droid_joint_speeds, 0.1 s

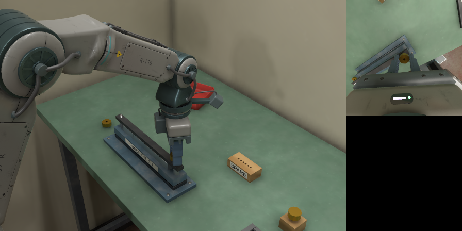R joints 22 22 14 101 -6 58 -139, 538 -93 102, -1 1 -100, -73 -69 0, 27. Torso joints 394. Camera -74 -520 730, 67 47 -57, 56 -82 -2

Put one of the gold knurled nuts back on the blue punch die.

[-0.01, 0.02, 0.00, 0.02, -0.01, -0.04, 0.01, 0.81, 0.000]
